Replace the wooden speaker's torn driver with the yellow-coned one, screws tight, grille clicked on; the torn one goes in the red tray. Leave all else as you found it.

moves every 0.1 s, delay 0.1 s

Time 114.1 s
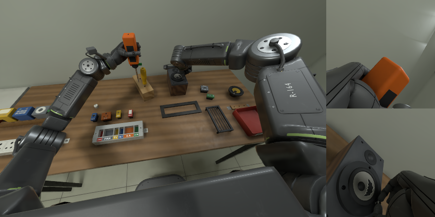C553 R530602384527596493526500597002t515528590i515547592m506537561r492533555l482533549e566536314 L473550362600494495496521402026t520497604i517456599m504462592r491463591l476457590e400585277

R501489499t500501500
R500487499
R500490498
R500494498
hold
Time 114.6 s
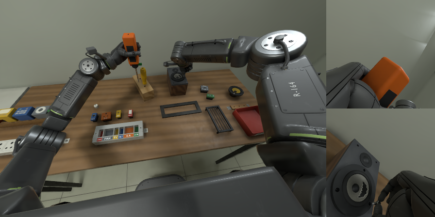C553 R530598384526596493526500597002t515528591i516546592m506537561r492533555l482533549e566534314 L473550362600494495496521402026t520497604i517456599m504462592r491463591l476457590e400585277

Ri500499500
hold
hold
R522503499500504500500e511500496
R544507498500507500500e522501494
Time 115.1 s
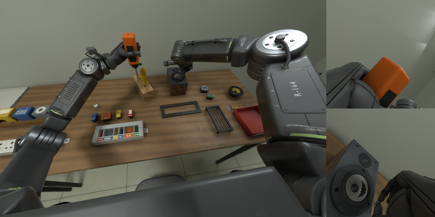C553 R530598384527596493526500597001t515528591i515546592m506537561r492533555l482533549e567534313 L473550362600494495496521402026t520497604i517456599m504462592r491463591l476457590e400585277

R561510498500510500500
R566510498500511500500
R567510497500512500500
R566510497500512500500
R566510497500512500500e527508488
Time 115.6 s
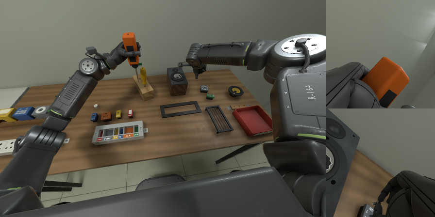C553 R555602383525596489540500592001t515528591i515546592m506537561r492533555l482533549e581536308 L473550362600494495496521402026t520497604i517456599m504462592r491463591l476457590e400585277

R566511498500512499500e522507489
R566511498500512499500e520508489
R566510498501512499500e519509489
R566510497501512500500e518511490
R566510497500512500500e513511493
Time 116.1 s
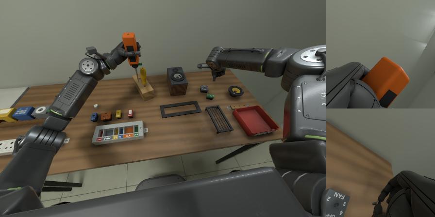C553 R583607383523596485555500583001t515528591i515546592m506537561r492533555l482533549e591540303 L473550362600494495496521402026t520497604i517456599m504462592r491463591l476457590e400585277

R564511497500511500500
R560511498500510499500
R547513498501508499500e505519498
R532514498501506499500
R516511498
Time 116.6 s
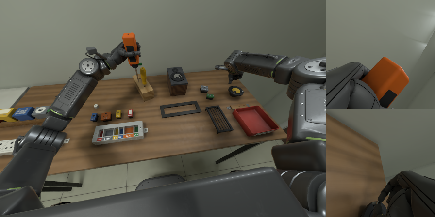C553 R607612382520596481567501574001t515528591i515546592m506537561r492533555l482533549e595546301 L473550362600494495496521402026t520497604i517456599m504462592r491463591l476457590e400585277

R507505498
hold
hold
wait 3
R498499498
R497498498
